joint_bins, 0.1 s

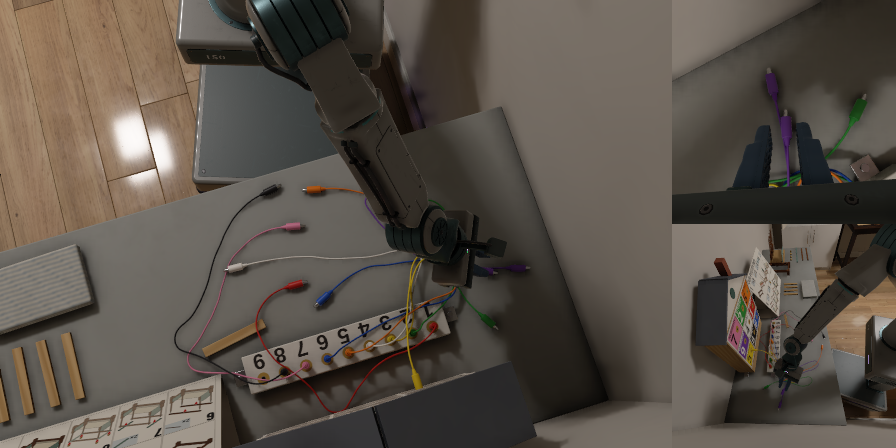R joints -20 43 14 102 49 23 -98, 520 387 71, 7 55 -83, 99 -12 0, 20. Torso joints 488. Camera 726 166 1309, -21 -1 -98, -3 100 -1

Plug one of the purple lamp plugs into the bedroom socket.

121 132 121 125 126 128 134 47 128
